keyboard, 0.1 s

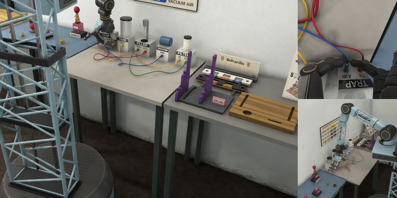R -248 794 1957, -5 98 20, -90 -13 42, 14, tips 0 -20 158, 30 124 157, 0 18 160, -30 124 157. Camera 830, 1 52 86, 100 -3 0

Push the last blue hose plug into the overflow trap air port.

> r7 s1 k1 l1 z6
